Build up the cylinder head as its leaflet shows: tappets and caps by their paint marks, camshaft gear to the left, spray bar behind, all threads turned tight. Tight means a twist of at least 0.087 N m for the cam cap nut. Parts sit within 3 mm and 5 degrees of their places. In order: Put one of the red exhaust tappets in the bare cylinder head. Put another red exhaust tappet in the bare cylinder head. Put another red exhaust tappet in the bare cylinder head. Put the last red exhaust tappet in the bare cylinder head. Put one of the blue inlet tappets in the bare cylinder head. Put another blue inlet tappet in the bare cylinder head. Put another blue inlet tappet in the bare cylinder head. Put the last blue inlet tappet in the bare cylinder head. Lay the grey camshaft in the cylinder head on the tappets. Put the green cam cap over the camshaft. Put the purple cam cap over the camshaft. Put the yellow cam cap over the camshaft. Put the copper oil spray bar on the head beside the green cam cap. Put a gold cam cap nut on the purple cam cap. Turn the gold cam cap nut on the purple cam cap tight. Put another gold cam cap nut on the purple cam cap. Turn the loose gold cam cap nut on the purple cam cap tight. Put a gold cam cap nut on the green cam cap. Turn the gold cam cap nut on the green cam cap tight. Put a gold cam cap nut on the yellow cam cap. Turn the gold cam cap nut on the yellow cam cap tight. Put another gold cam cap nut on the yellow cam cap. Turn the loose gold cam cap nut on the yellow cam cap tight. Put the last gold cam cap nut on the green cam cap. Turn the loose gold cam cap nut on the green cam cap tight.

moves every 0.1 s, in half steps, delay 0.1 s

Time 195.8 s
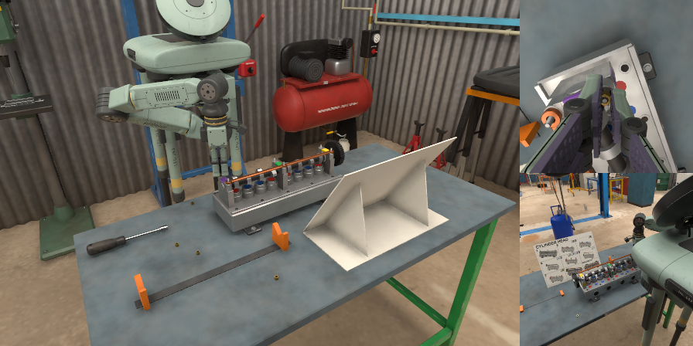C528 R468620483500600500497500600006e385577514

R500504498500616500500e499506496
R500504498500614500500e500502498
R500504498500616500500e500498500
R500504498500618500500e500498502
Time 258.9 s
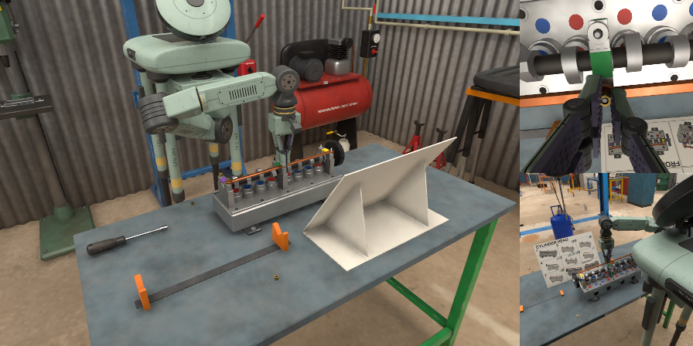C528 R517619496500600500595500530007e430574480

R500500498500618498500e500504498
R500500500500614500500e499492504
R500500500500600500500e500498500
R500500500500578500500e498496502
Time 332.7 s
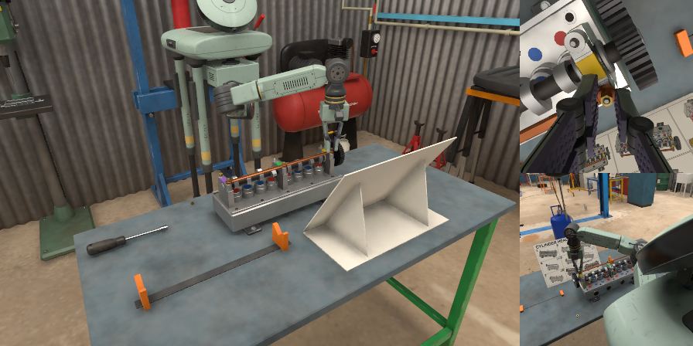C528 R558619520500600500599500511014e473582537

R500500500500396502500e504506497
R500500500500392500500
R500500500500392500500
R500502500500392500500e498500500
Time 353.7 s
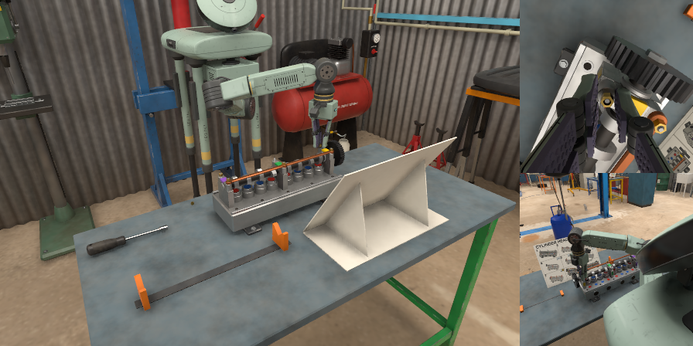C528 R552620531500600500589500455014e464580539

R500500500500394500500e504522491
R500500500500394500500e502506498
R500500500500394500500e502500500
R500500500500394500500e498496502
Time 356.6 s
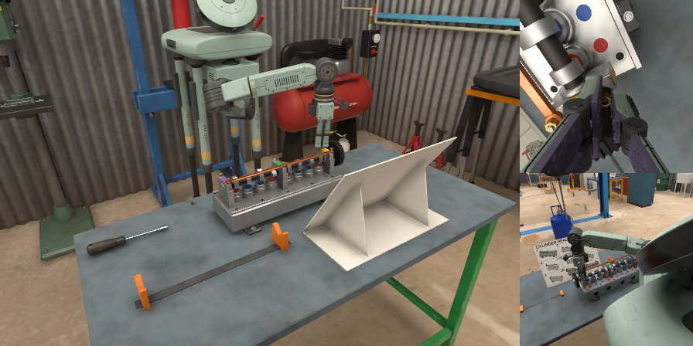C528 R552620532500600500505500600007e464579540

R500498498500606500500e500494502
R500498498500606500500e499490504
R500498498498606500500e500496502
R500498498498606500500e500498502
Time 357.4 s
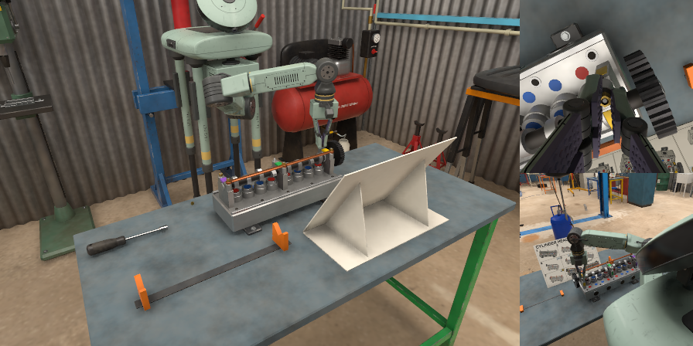C528 R552620531500600500600500498007e464575541

R498498498500604500500e501508496
R498498498500600500500e500498500
R498498498500586500500
R498498500498560500500
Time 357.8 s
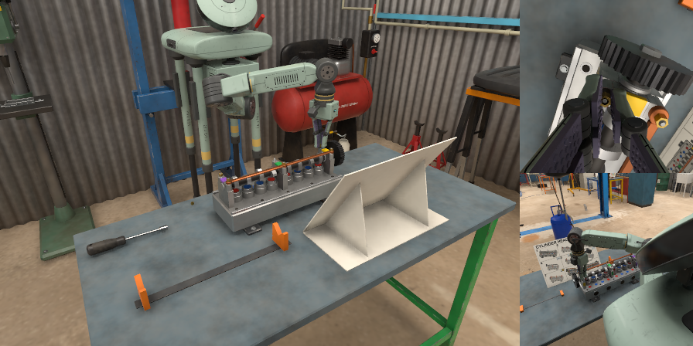C528 R552620531500600500572500430007e464576541

R498498500498532500500
hold
hold
R500498500500498500508
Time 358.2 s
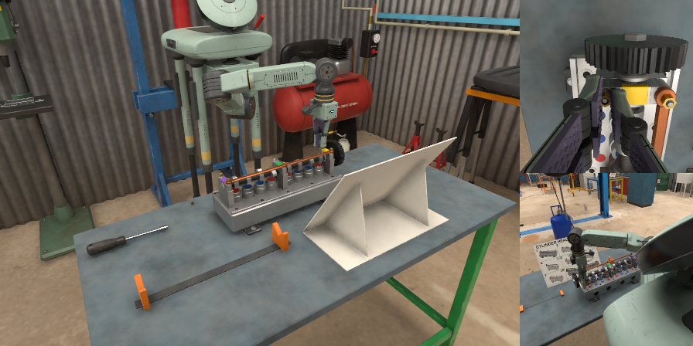C528 R552620531500600500549500413007e463573543

hold
hold
hold
R500502500500498502500
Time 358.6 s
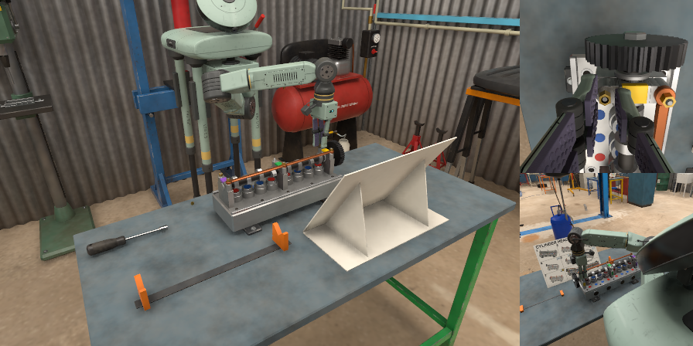C528 R552620531500600500550499413015e463573543

R498500500500480502500
R498498502500454500500
R498498502500426500500
R500500500502406500500e507540480
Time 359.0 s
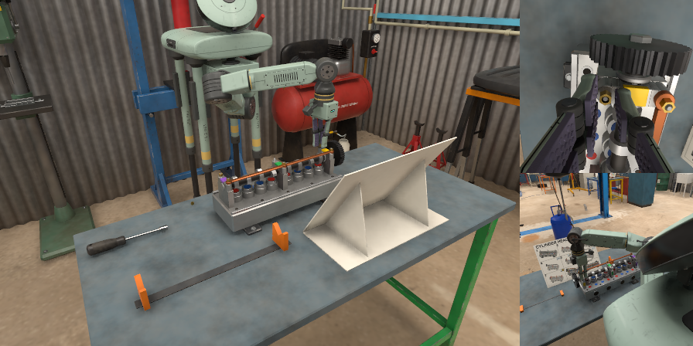C528 R551620531500600500563500422015e463574542

R502500500500398500500
R500500500500392500500
R500500500500394502500
R500500500500394502500e505514495
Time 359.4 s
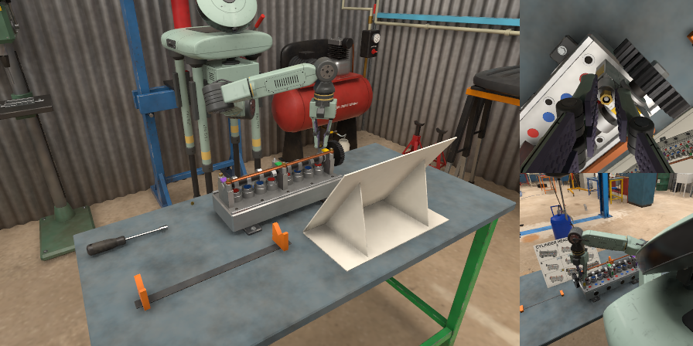C528 R551620531500600500598500482015e464581538

R500502500500394500500e502506498
R500500500500392500500
R500500500500392500500e500500500
R500500500500394500500
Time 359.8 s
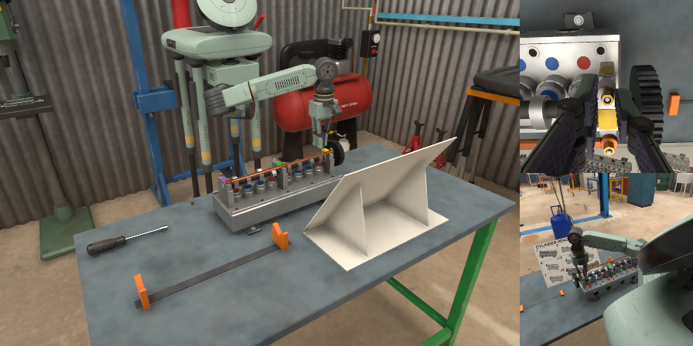C528 R551620531500600500583500555015e465585537

R498498500500396500500e496494503
R500500500500392500500e500494502
R500500500500394500500e500494502
R500500502500396500500e500498500
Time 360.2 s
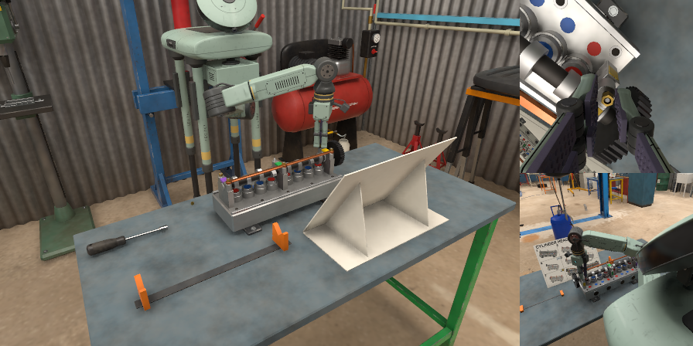C528 R551620531500600500522500598015e465584538

R500500500500406500500
R498500500500424500500
R500502500500454500500
R500500500500482502500
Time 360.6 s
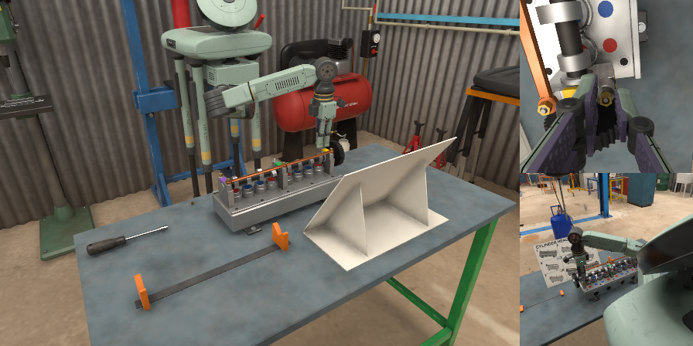C528 R551620531500600500457500590015e465585537

R500500502
R500500502500500500500
hold
R500500500500500500492
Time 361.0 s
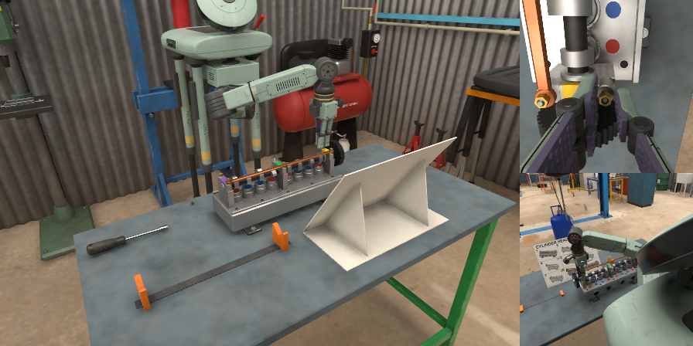C528 R551620532500600500450500587015e466586537

hold
hold
hold
hold
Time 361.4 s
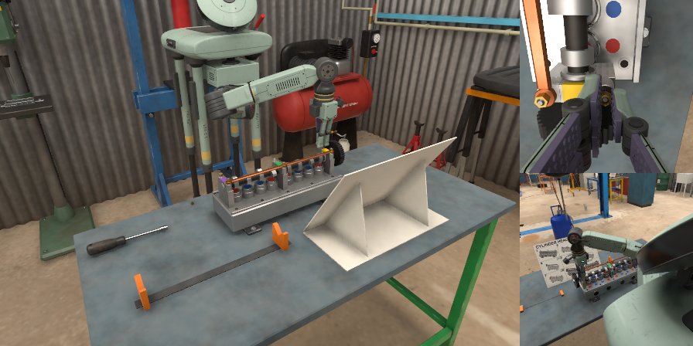C528 R551620532500600500450500587008e466586537

R500500500500500500497
R500500498500502500500
R500500498500522500500
R500500498500546500500
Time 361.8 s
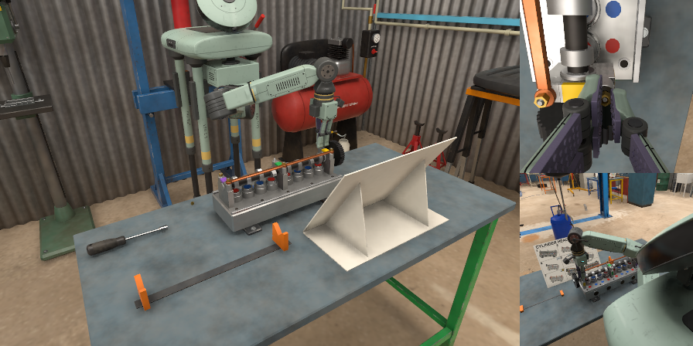C528 R551620532500600500450500587007e466586537

R500500500500574500500
R500500500500596500500
R500500498498606500500
R500500498498606500500
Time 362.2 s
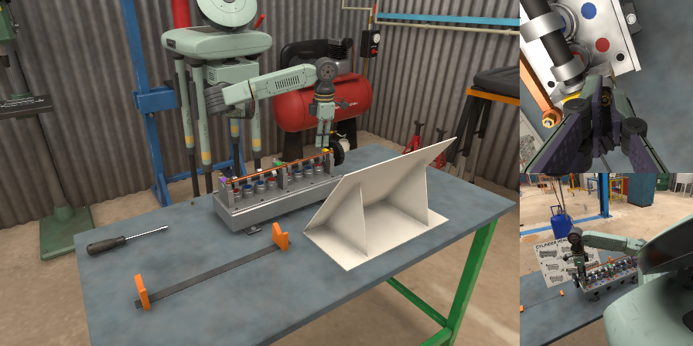C528 R552620532500600501496499600006e465582538

R500500498498604500500
R500500498500608500500e498484509
R500500498500608500500e499494504
R500500498498608500500e502506498
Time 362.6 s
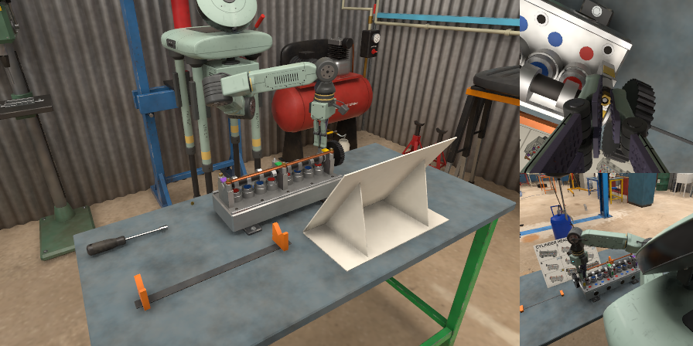C528 R552620532500600501566500575006e464576541

R500500498498608500500
R500500498500608500500e500500500
R500502498500606500500e500500500
R500502498500608500500e501508496
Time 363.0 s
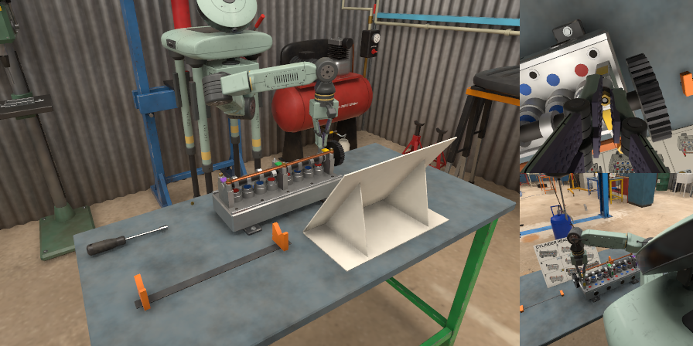C528 R552620531500600500600500509006e464575541

R498502498498606500500e500500500
R498502498500606500500e498496502
R498502498500594500500e500502498
R498502498500576500500
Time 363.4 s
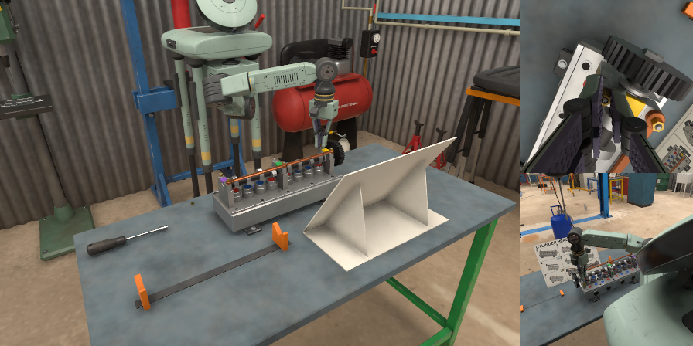C528 R552620531500600500578500438006e463575541

R500500498500546500500
hold
hold
R500500500500500500508
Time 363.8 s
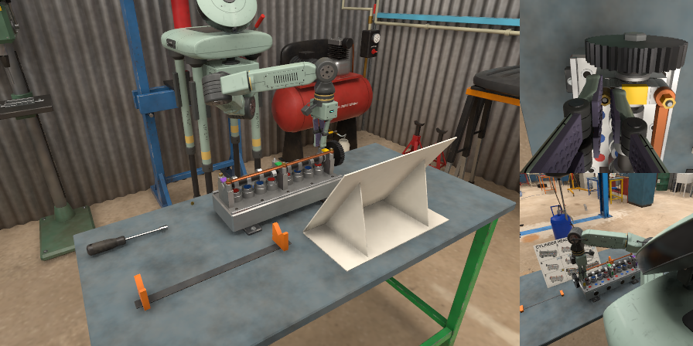C528 R552620531500600500550500413006e463575542

hold
hold
hold
R500500500500496500500
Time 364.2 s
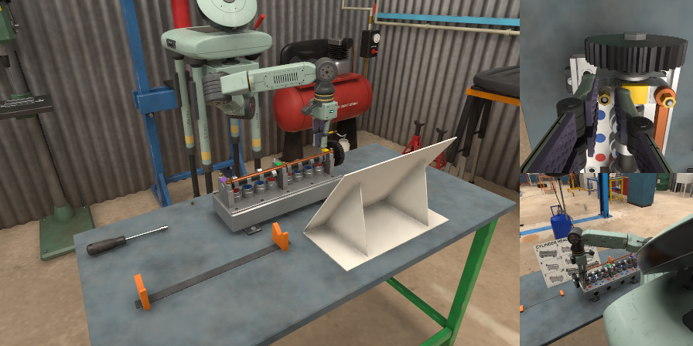C528 R552620531500600500549500413014e463574542

R500500500500478500500
R498502502500454500500e504522489
R500502502500426500500
R500502500500406502500
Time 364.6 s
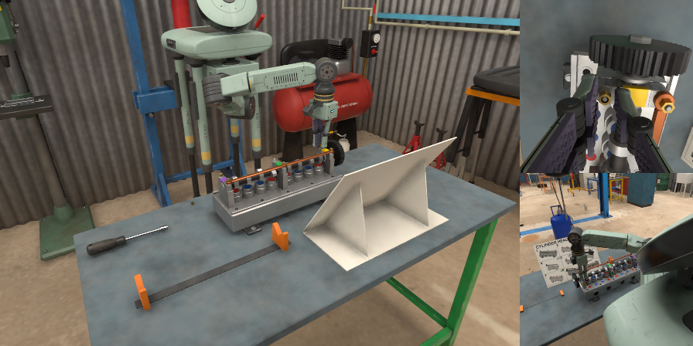C528 R552620531500600500562500422014e463576541

R500500500500398500500
R500500500500396500500
R500500500500392500500
R500500500500394500500e504506497
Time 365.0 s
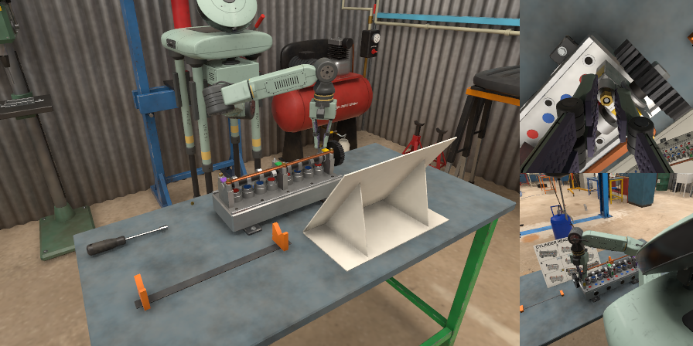C528 R551620531500600500598500482014e465583538

R500500500500394500500
R500498500498392500500e499490504
R500500500500394500500
R500500500500392500500e499490504
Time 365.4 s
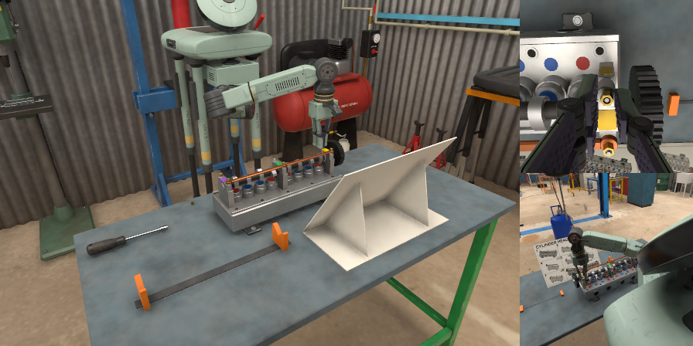C528 R552620531500600500584500555015e465585537

R500502500500392500500e498494502
R500500500500394500500
R498500500500392500500e500500500
R500500500500392500500
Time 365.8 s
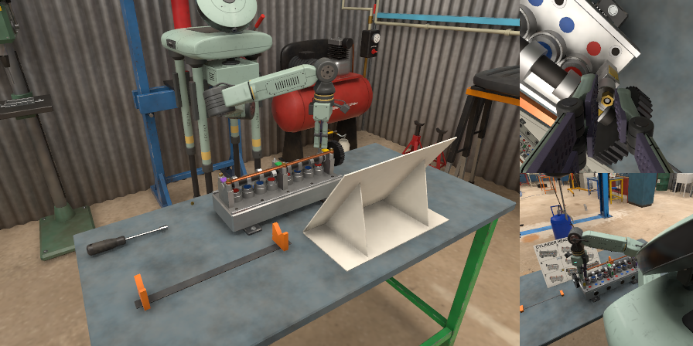C528 R552620531500600500523500597015e465584537

R498498500500406500500e500498500
R500500502500426500500e497488505
R500500500500454500500
R498500502500482500500
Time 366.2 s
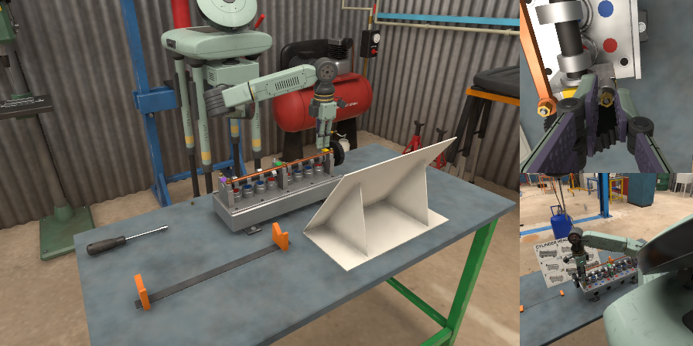C528 R551620531500600500457500590015e465583538

hold
hold
R500500500500500500492
hold
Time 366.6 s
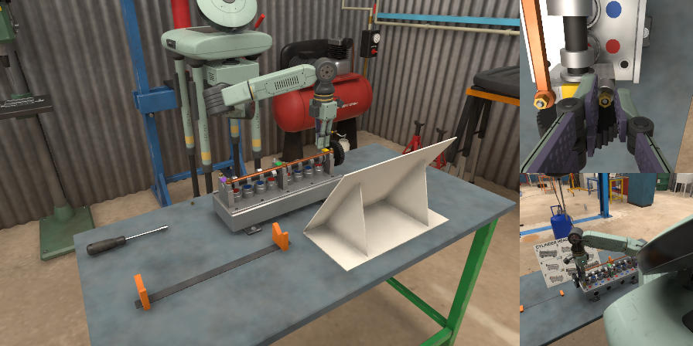C528 R551620531500600500450500587015e464583538

hold
R500500500
hold
hold
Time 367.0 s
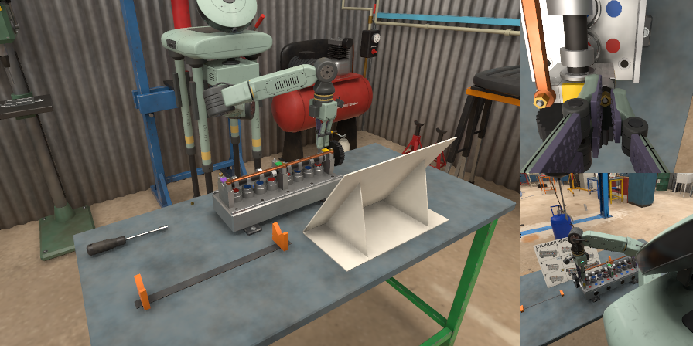C528 R551620532500600500450500586007e465583538

R500500500500502500500
R500500500500522500500
R502498500500546500500
R502498500500574500500
R502498500498594500500
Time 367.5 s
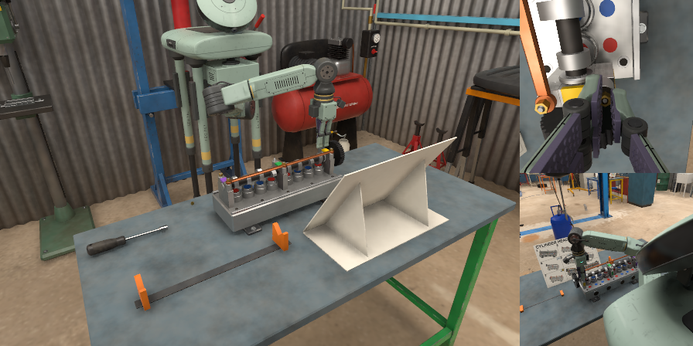C528 R551620532500600500464500593007e464582538

R502498500498604500500
R502498500500606500500e500480508
R502498498500606500500e501492504
R502498498500606500500e500496502
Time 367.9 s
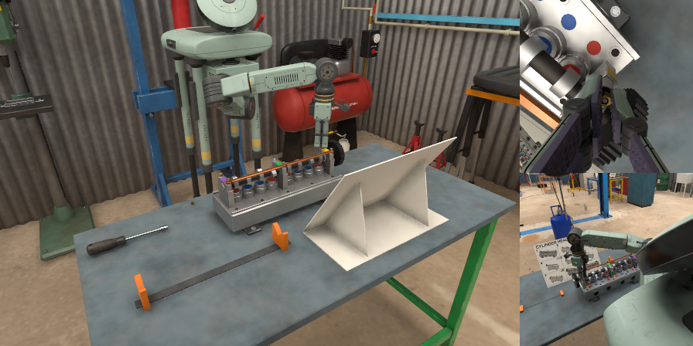C528 R552620532500600500533500594007e464576541

R502500498498606500500e500498502
R502500498498606500500e500498500
R502500498498608500500e500502498
R502500498498606500500e500500500
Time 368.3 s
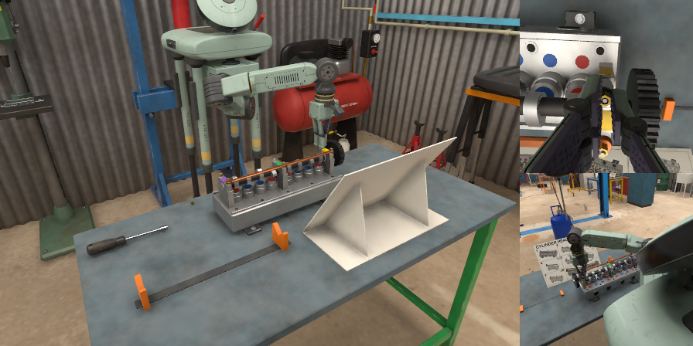C528 R552620531500600500589500545007e464576541

R500500498498608500500e500506498
R500500498500606498500
R500500498500608498500e498500500
R500500498498606500500e500496502
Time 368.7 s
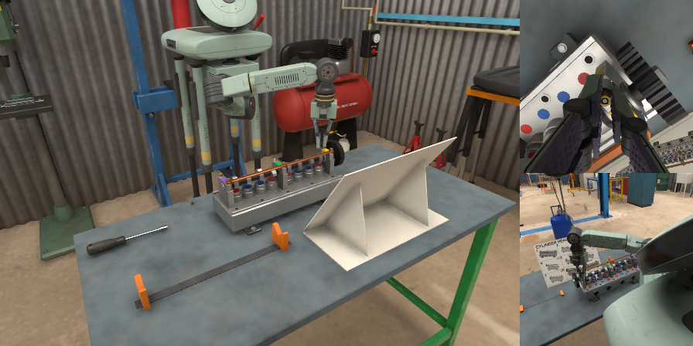C528 R552620531500600500595500470007e464575541

R500500498500590500500e502496502
R500500500500574500500e502504498
R500500500500546500500
hold
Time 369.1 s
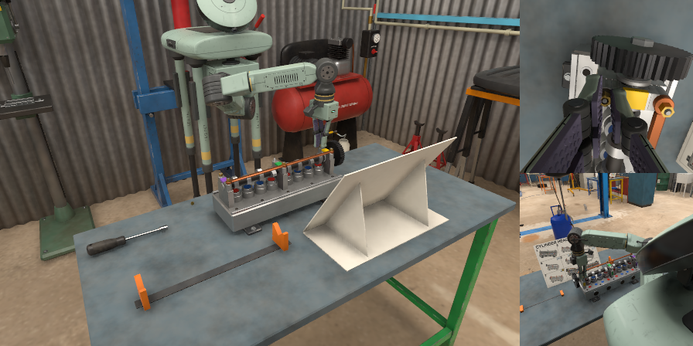C528 R552620531500600500557500418007e464576541

hold
R500500500500500500508
hold
hold
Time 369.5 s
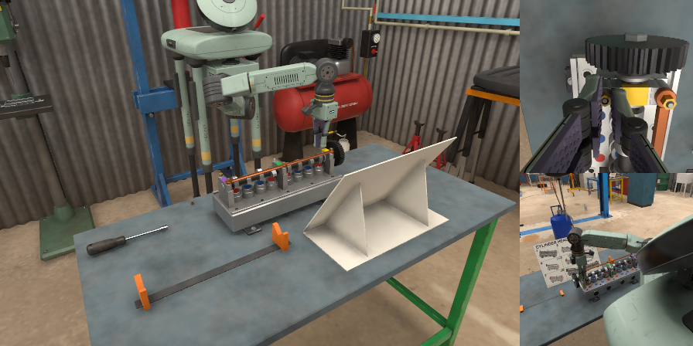C528 R552620531500600500550500413009e464576541

hold
R500500500500498500500
R500498500500480500500
R500498502500454500500
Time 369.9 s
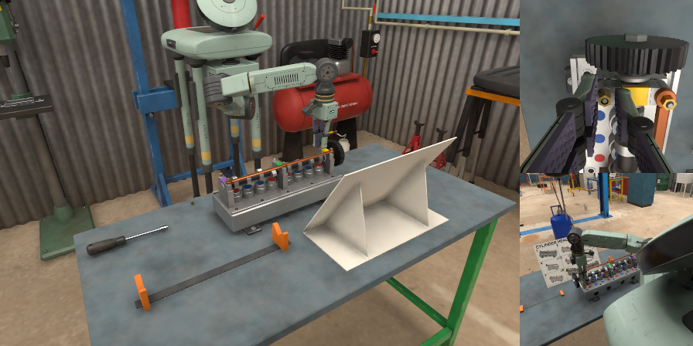C528 R552620531500600500551500414015e464576541

R498500502500426500500e504528487
R498500500500404500500
R500500500500396500500
R502500500500396500500
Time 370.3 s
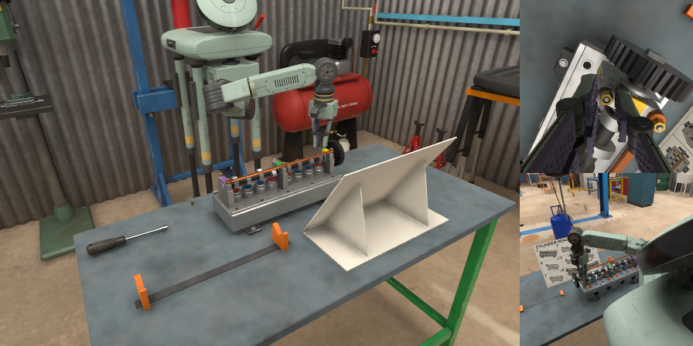C528 R551620531500600500589500455015e464581539

R500500500500394500500e505510495
R500500500500394500500
R500500500500392500500e502504498
R500502500500394500500e500496502
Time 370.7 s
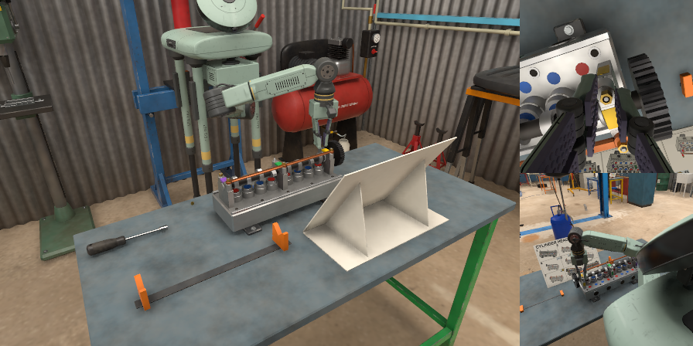C528 R552620531500600500596500529015e465584537

R500500500498394500500
R498498500500394500500e498494502
R500500500500394500500
R500500500500392500500e502500500
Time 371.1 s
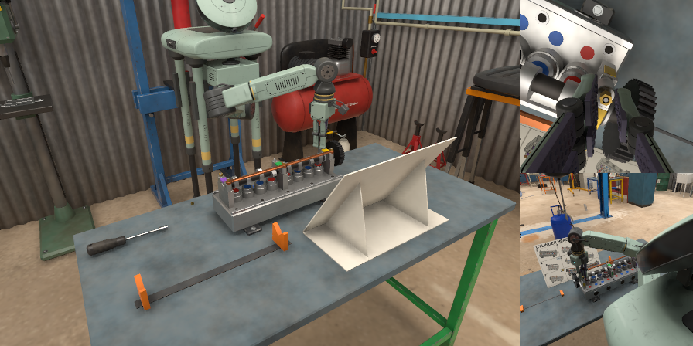C528 R552620531500600500549500587015e465584537

R500502500500392500500e500496502
R500500498500396500500
R500498500500408500500e498494502
R500500502500426500500
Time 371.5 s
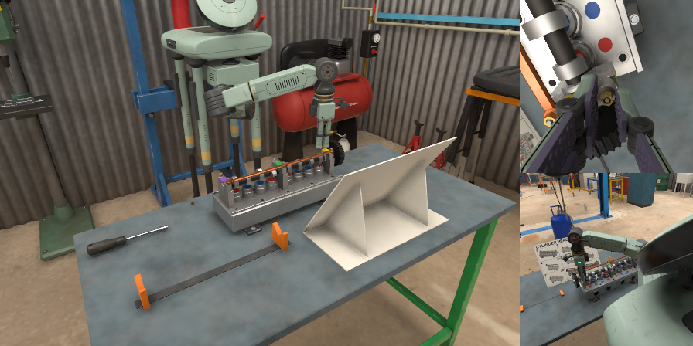C528 R552620531500600500476500597015e465585537

R498500502500454500500e498492502
R498502502500482500500
R500500500
hold
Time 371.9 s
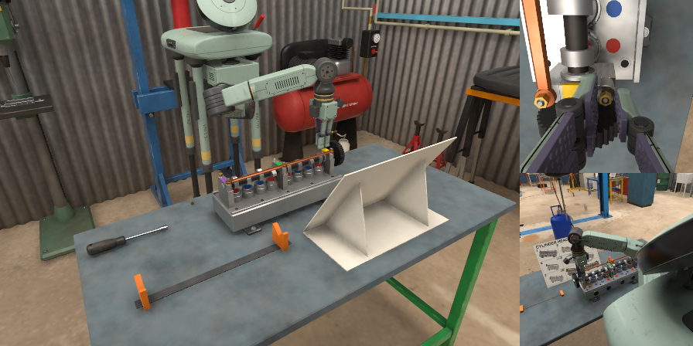C528 R551620532500600500450500586015e465583538

hold
hold
R500500500500500500492
hold
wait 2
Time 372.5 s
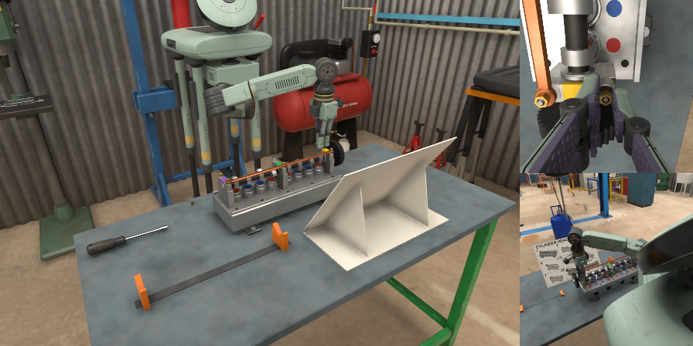C528 R552620532500600500450500587008e465583538

hold
R500500500500500500497
R500500500500510500500
R500500500500534500500
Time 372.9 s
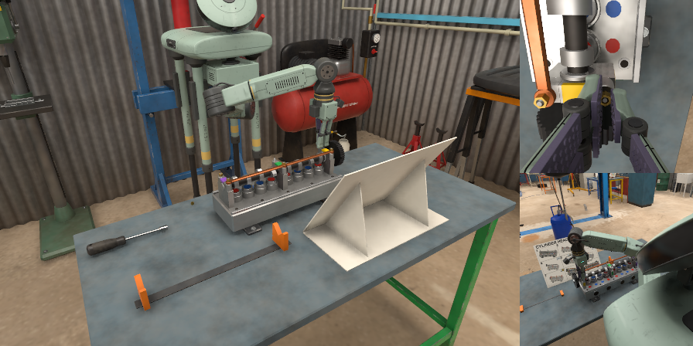C528 R551620532500600500450500587007e465583538

R500500500500560500500
R500500498500584500500
R502500498500598500500
R502500498498604500500
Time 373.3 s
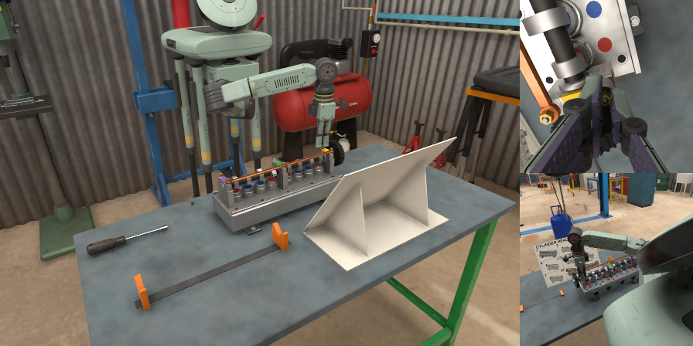C528 R552620532500600500487500599006e464580539

R502500498498606500500e499488506
R500500498498608500500e500496502
R500500498500606500500e500500500
R500500498500604500500e500496502
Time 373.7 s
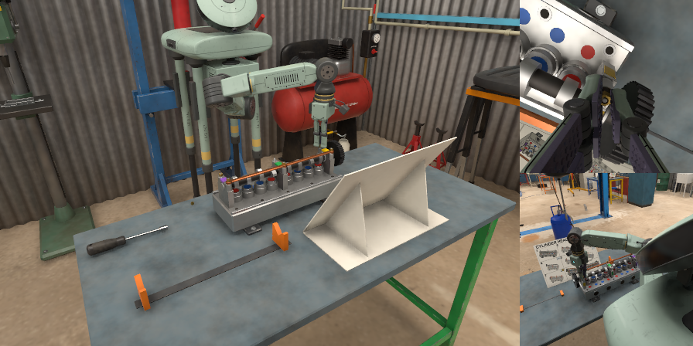C528 R552620532500600500560500580006e464576541

R500500498500608500500e500502500
R500500498498606500500e500500500
R500500498498608500500e498494502
R500500498498608500500e500500500
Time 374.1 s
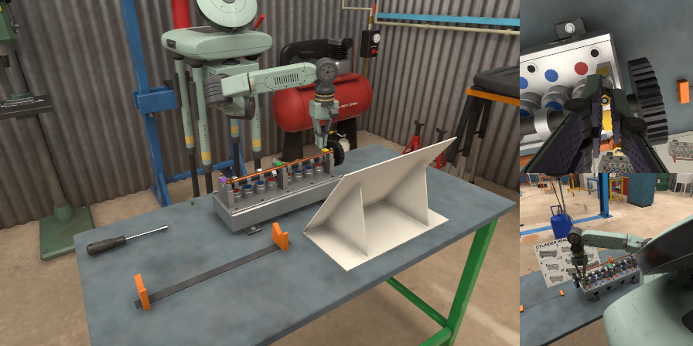C528 R552620531500600500598500518006e464576541

R500500498500608500500e500498502
R498500498500606500500e500504498
R498500498500600500500
R498500498500584500500
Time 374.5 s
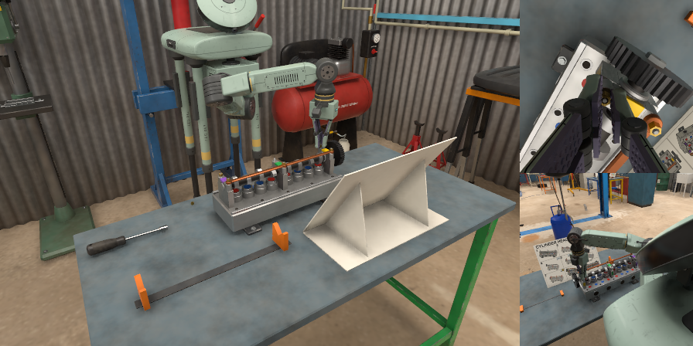C528 R552620531500600500583500444006e464576541

R500500500500562500500e498482511
R500500500500532500500
hold
hold
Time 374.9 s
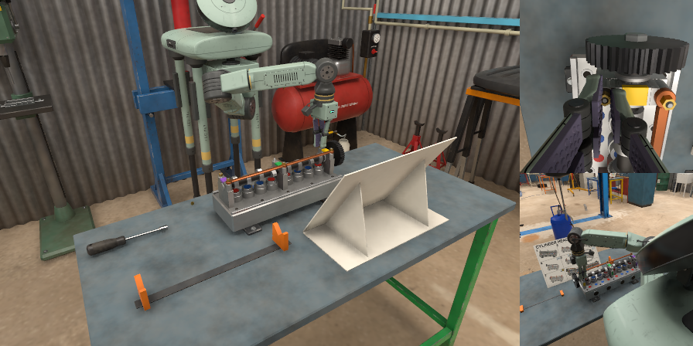C528 R552620531500600500550500413006e463573543

R500500500500498500508
hold
hold
hold
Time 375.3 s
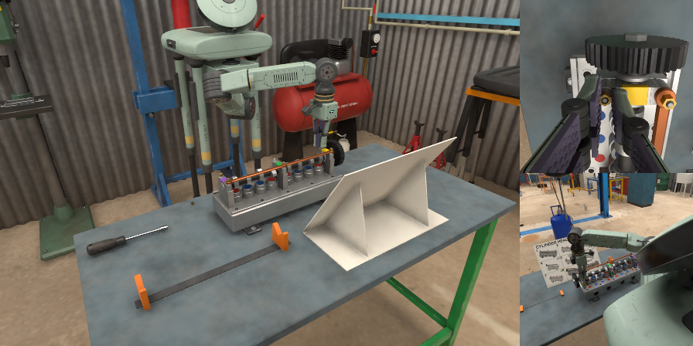C528 R552620531500600500550500413012e463573543

hold
R498500500500480500500
R498502502500454500500
R498502502500426500500
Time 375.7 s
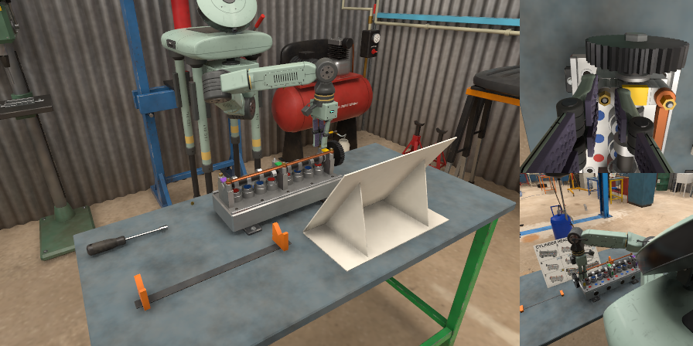C528 R552620531500600500554500416014e463573543

R500500502500406502500
R500500500500396500500
R500500498500394500500e509538482
R500500500500394500500
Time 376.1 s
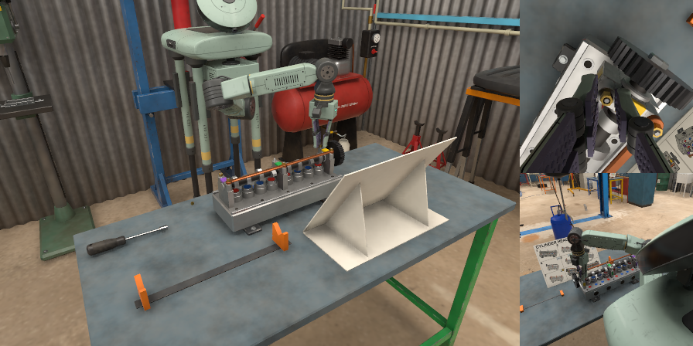C528 R552621531500600500593500463014e464579540

R502500500500392500500e508522490
R500502500500394500500e502504498
R500500500500392500500
R500500500500392500500e500500500
